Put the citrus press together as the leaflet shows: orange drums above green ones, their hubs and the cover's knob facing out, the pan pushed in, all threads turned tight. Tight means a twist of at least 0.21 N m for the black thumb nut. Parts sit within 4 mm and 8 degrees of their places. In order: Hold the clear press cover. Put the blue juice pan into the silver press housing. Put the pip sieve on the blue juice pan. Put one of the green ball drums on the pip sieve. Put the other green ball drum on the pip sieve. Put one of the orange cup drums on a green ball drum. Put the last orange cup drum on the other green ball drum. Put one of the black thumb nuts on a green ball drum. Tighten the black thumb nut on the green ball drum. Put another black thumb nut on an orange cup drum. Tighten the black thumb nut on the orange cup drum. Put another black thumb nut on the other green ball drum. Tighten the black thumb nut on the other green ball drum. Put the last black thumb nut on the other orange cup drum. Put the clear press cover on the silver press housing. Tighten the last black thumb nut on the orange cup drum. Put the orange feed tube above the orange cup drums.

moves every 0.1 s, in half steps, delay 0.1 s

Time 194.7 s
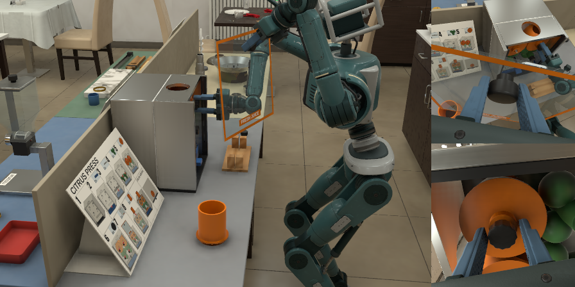C524 R479664706401500512503597525042e548608748 L522591619441568543559501580035e582622576

R501500502530500497500
hold
hold
R500498500500500500460
R500500500500500500460
R500500500500500500460
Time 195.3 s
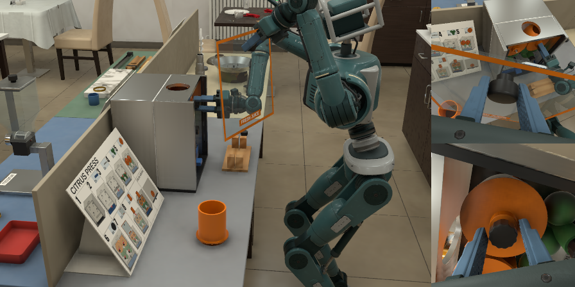C524 R479664706401500512505588548042e549607746 L522591618441568543559501580035e582622576

R500500500500500500467
R500500500496500500500
R500500500459500504500
R500500500414500511500
R500500500390500512500e470548558
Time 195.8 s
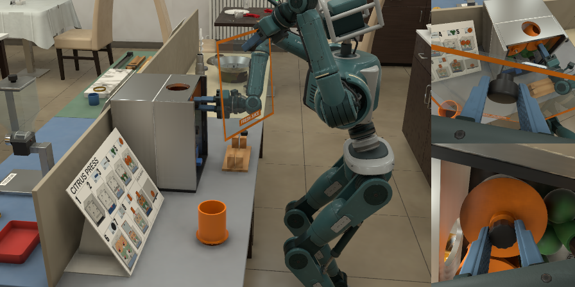C524 R479664706401500512504593537030e548608748 L522591618441568543559501580035e582622576

R500500500384500514500
R501500502382500515500e480546543
R501500502384500514500e493520520
R501500502386500513500e499502503
R500500500384500514500e500498500
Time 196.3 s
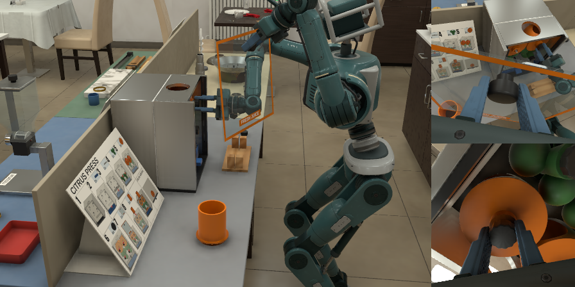C524 R479664706401499512492577436030e542619759 L522591618441568543559501580035e582622576

R500500500384500514500e500498500
R500500500384498514500e499502507
R501500502384498514500e499504507
R501500502381498513500e500500504
R500500500382498515500e499500503
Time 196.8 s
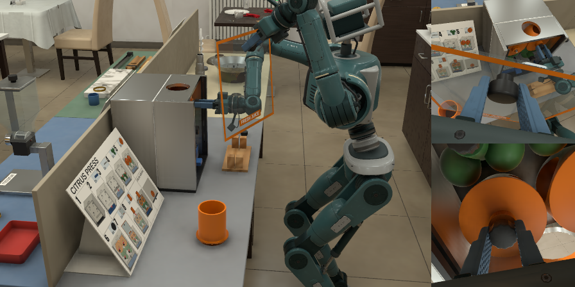C524 R479664706401499513488478403030e542620759 L522591618441568543559501580035e582622576

R500500500384498514500e499500503
R500500500382498515500e501498502
R500500500382500515500e502496499
R500500500385500515500e502496499
R500500500385500515500e500498500
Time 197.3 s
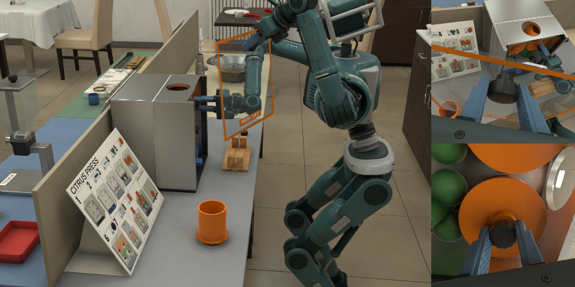C524 R479664706401500512497403477030e542620760 L522591618441568543559501580035e582622576

R500500500382500515500e500500500
R500498500385500515500e500500500
R500498500382500515500e500498500
R500498500382500515500e498504501
R501498502382500515500e498506505
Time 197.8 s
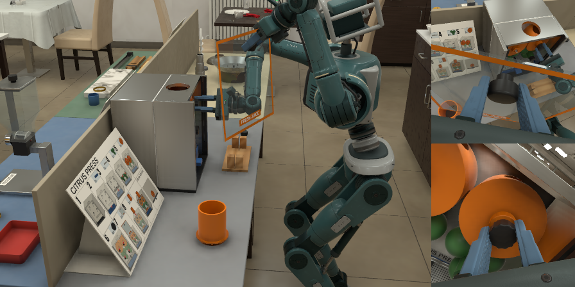C524 R479665706401500512509434575030e542619760 L522591618441568543559501580035e582622576

R501498502382500515500e499502503
R500498500385500515500e497510506
R500498500387500514500e494522517
R501498502423500510500e496516514
R501498502468500504500
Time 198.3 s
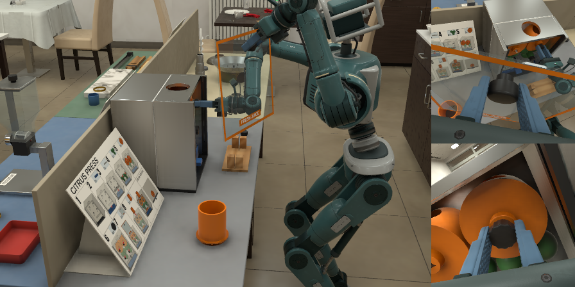C524 R479665706401500512511536592030e541623762 L522591618441568543559501580035e582622576

hold
hold
R501498502500500500511
hold
hold
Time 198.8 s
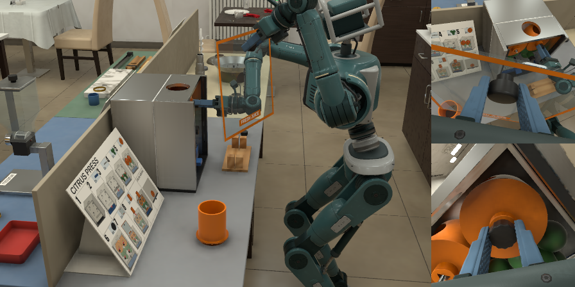C524 R479664706401500512510549586032e541623762 L522591618441568543559501580035e582622576

R500502500
R500502500503500501500
R500502500538500495500
R501500497586500489500e516450459
R501498497609500486500
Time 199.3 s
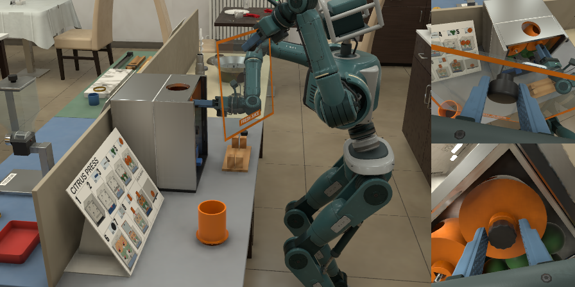C524 R478665706401500512511539592041e541622761 L522591619441568543559501580035e582622576

R502500499615500485500e528442443
R501500502618500485500e522460458
R501500502615500485500e510482481
R500500500615500485500e505492493
R500500500616500486500e501498497
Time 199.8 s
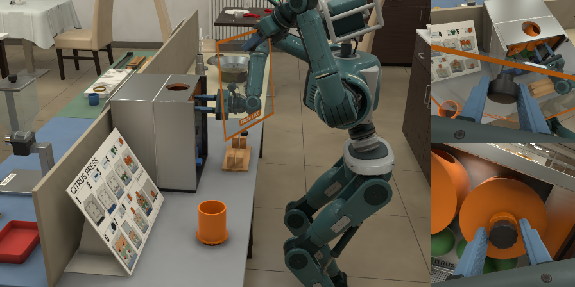C524 R479664706401500512510437577041e547610750 L522591618441568543559501580035e582622576

R500500500616500486500e498502501
R500500500618500485500e497504504
R500500500616500486500e498504505
R501500502616500486500e498502505
R501500502618500485500e501498497
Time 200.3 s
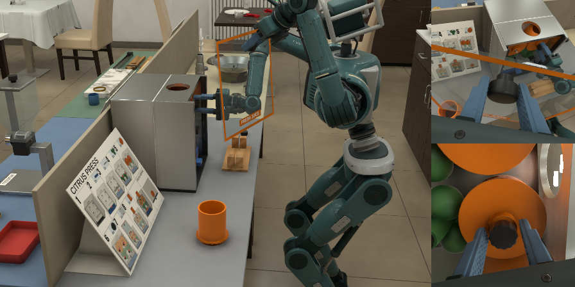C524 R478664706401499512498402480041e547610750 L522591618441568543559501580035e582622576

R502500499618500485500e503496496
R502500499616500486500e501500497
R500500500616500486500e499502503
R500500500616500486500e497502504
R500500500616500486500e501498497
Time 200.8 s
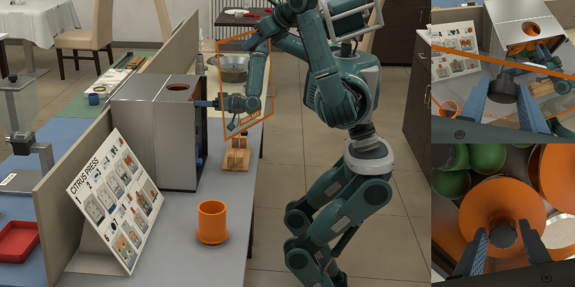C524 R479664706401499512489474404041e547610750 L522591618441568543559501580035e582622576

R500498500618500485500e503496496
R500498500616500486500e500500500
R501500502616500486500e497504504
R501500502616502486500e498504501
R500500500616502486500e500502500
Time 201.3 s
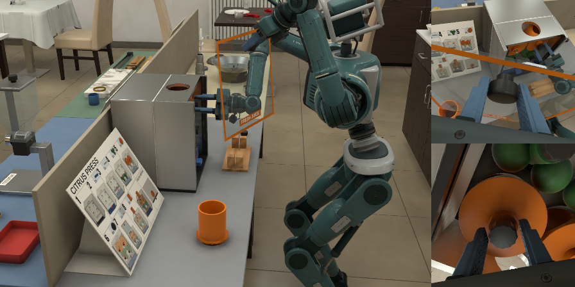C524 R478664706401499512492574433041e547610750 L522591618441568543559501580035e582622576

R500500500618500485500e503496496
R500500500618500485500e509488484
R502500499613500486500e512484480
R502498499575500491500
R501500502530500497500
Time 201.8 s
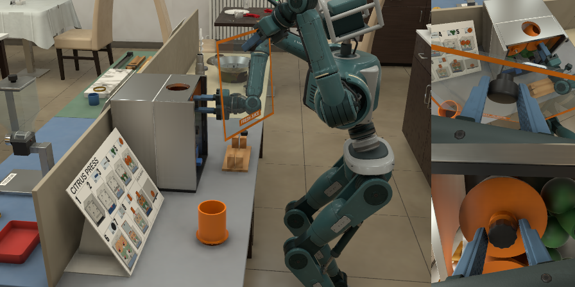C524 R478664706401500512504594535041e549608747 L522591618441568543559501580035e582622576

hold
hold
R500498500498500501460
hold
R500500500
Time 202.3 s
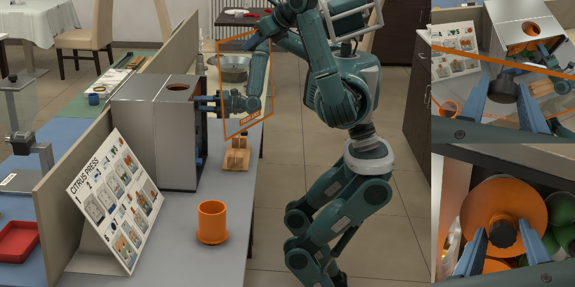C524 R479664706401499512505588547039e549607745 L522591618441568543559501580035e582622576

hold
R500500500497500499500
R500500500461500503500
R500500500414500511500e472536549
R500500500390500512500
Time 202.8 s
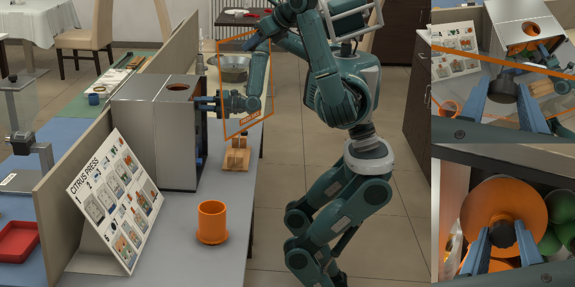C524 R479664706401499512504593537030e548608747 L522591618441568543559501580035e582622576

R500500500384500514500
R498500501382500515500
R499500503384500514500e489528526
R499500503384500514500e499504507
R500500500384498514500e501496502
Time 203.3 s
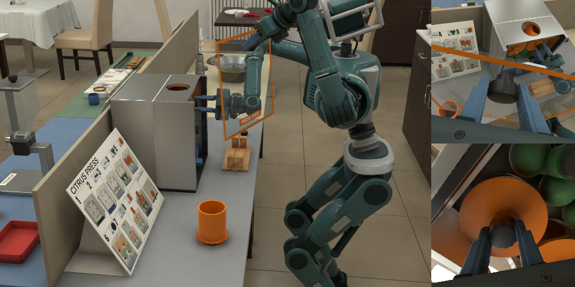C524 R479664706401499512492576436030e542620760 L522591618441568543559501580035e582622576

R500500500384498514500e501496502
R500500500382498515500e502496499
R500500500384498514500e502496499
R498500501384498514500e501496502
R498500501382498515500e500498504
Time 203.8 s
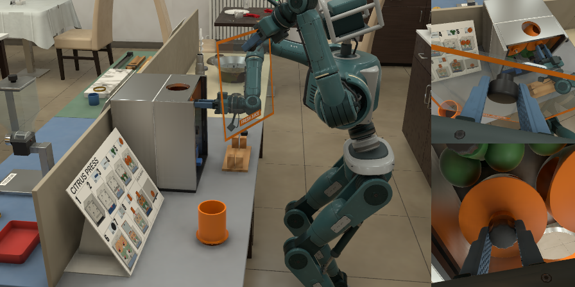C524 R479664706401500513488478403030e542620759 L522591618441568543559501580035e582622576

R498500501382498515500e500498504
R500500500382498515500e501498502
R500500500385498515500e501496502
R498500501385498515500e498504505
R498500501383500516500e498504505
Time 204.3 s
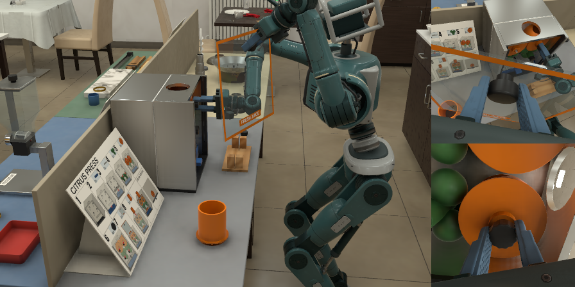C524 R478664706401500512497403476030e542619759 L522591618441568543559501580035e582622576

R498498501383500516500e499502503
R498498501385500515500e500500500
R498498501382500515500e500500500
R498498501382500515500e500500500
R498498501382500515500e500498500
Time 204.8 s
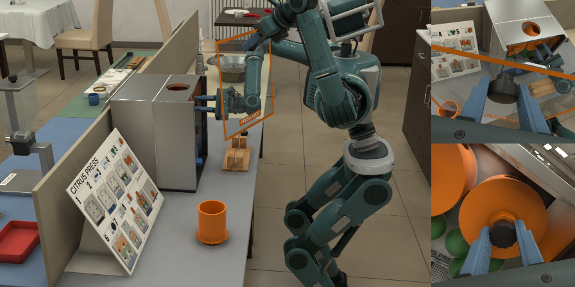C524 R478665706401500512509434575030e542620760 L522591618441568543559501580035e582622576

R498498501382500515500e501498497
R498498501384500514500e498510508
R498498501389500513500e494522522
R499498503423500510500e494518515
R499498503468500504500
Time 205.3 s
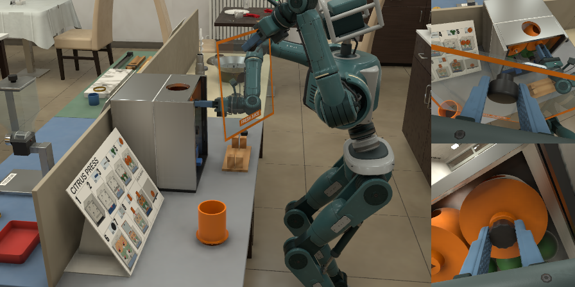C524 R478665706401500512511537592030e541622762 L522591618441568543559501580035e582622576

hold
hold
R498498501500500500511
hold
hold
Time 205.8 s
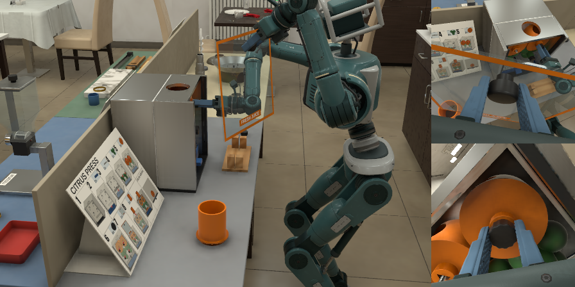C524 R478664706401500512510550586032e541623762 L522591618441568543559501580035e582622576

hold
R503500501504500500500
R503502501540500494500
R502502499586500489500e516452459
R501500497610500488500
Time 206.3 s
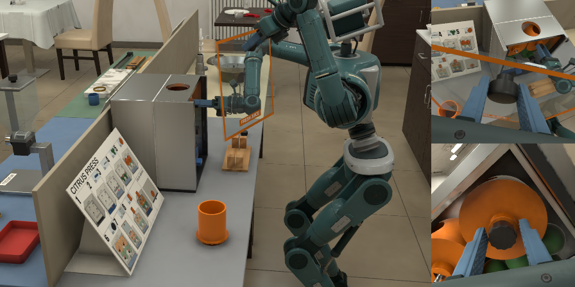C524 R478665706401500512511538592041e541622761 L522591619441568543559501580035e582622576

R501498497616500486500e527442442
R500500500615500485500e522460458
R501500502617500484500e511484483
R501500502615502485500e503496496
R500498500616500486500e503494496
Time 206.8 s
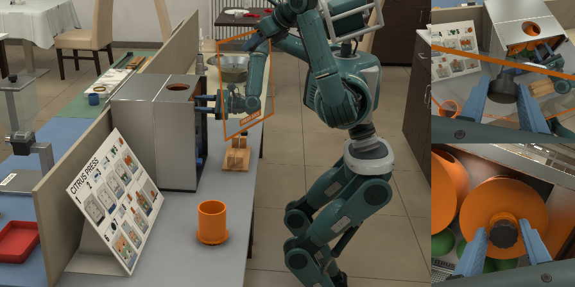C524 R478665706401500512509438577041e547610750 L522591618441568543559501580035e582622576

R500500500616500486500e499500498
R500502500616500486500e497504504
R500500500615500485500e498504505
R501500502616500486500e499502503
R503498501616500486500e503496496
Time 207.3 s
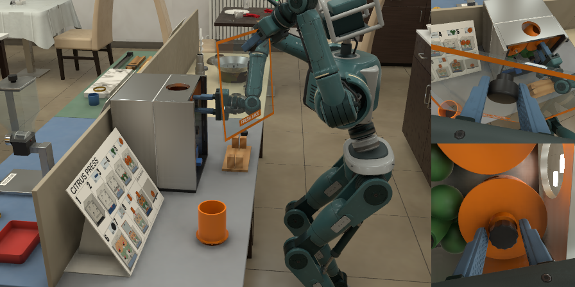C524 R478665706401500512498402480041e547610750 L522591618441568543559501580035e582622576

R502500499616500486500e503496496
R500500500618500485500e500500500
R500500500615500485500e498502501
R500500500616500486500e497502504
R500500500618500485500e501500497
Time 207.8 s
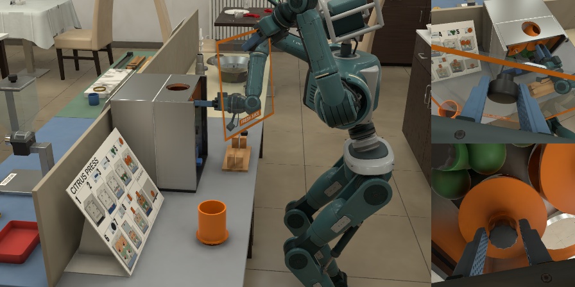C524 R478664706401500512489473404041e547610750 L522591618441568543559501580035e582622576

R500500500618500485500e503498496
R500498500616500486500e500500500
R501500502616500486500e497502504
R501500502616500486500e497502504
R500500500616500486500e498504501
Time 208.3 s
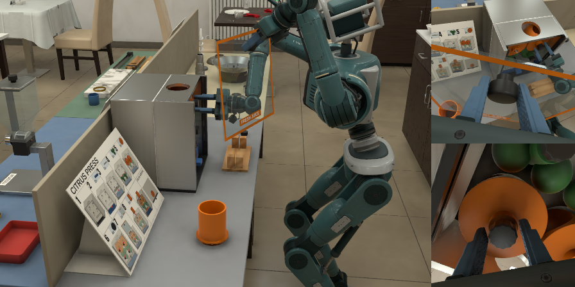C524 R478664706401500512492574433041e547610750 L522591618441568543559501580035e582622576

R500500500616500486500e503498496
R500500500616500486500e509488484
R502498499613500486500e513484477
R502498499576500493500
R501500502530500497500
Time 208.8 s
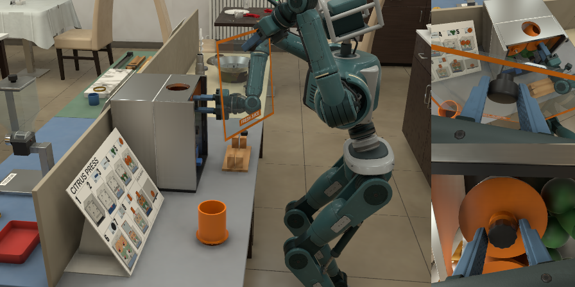C524 R478664706401500512504594535041e549608747 L522591618441568543559501580035e582622576

hold
hold
R500500500498500501460
R500500500500500500460
R500500500500500500463
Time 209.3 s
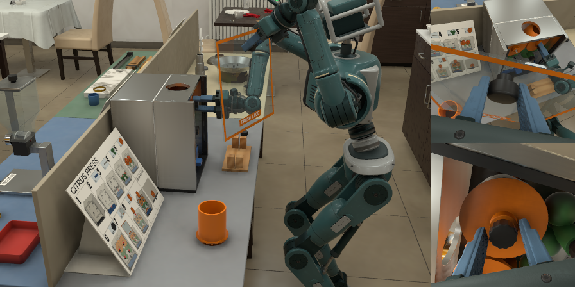C524 R478664706401499512505588547037e549607746 L522591618441568543559501580035e582622576

hold
R500500500496500500500
R500500500461500503500
R500500500414500511500e472536549
R500500500390500512500
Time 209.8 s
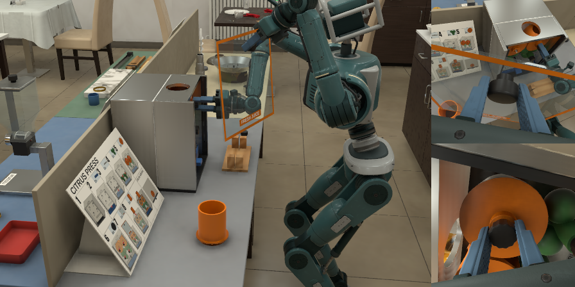C524 R478664706401499512504593537031e548608747 L522591618441568543559501580035e582622576

R499500503384500514500
R499500503384500514500
R499500503384500514500e489528526
R499500503383500512500e498504505
R499500503384500514500e501496502
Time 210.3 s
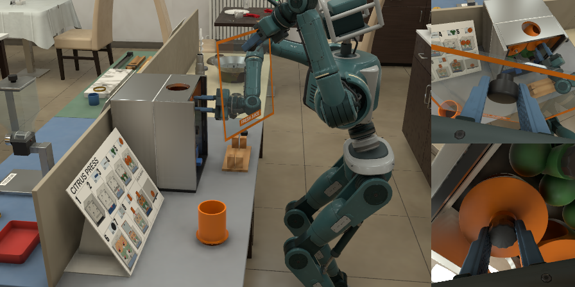C524 R478664706401499512491577436031e542620760 L522591618441568543559501580035e582622576

R499500503384498514500e501498502
R498500501384498514500e502496499
R498500501384498514500e502496499
R498500501382498515500e501496502
R498500501382498515500e501498502
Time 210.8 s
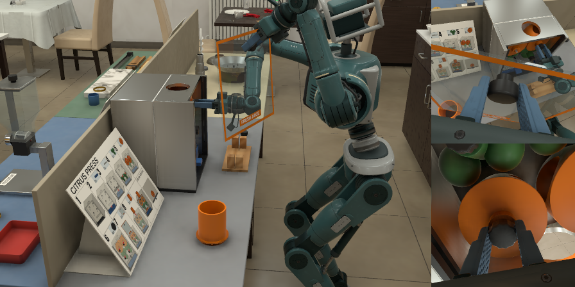C524 R478664706401499513488478403031e542620759 L522591618441568543559501580035e582622576

R498500501382498515500e501498502
R498500501384498514500e498504505
R498500501383498516500e498504508
R498500501383498516500e499502503
R498500501383498516500e501498502
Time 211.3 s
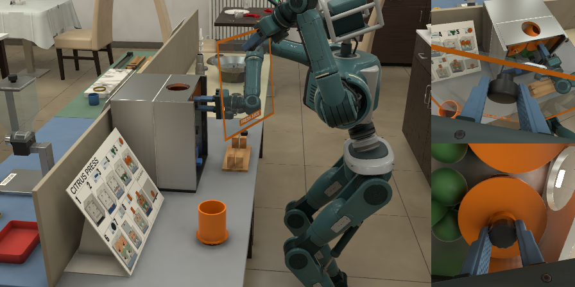C524 R478664706401500513497403476031e542620760 L522591618441568543559501580035e582621576

R498500501383498516500e501498497
R498498501383500516500e500498500
R498498501385500515500e500500500
R498498501385500515500e500500500
R500500500528500496500e500500500
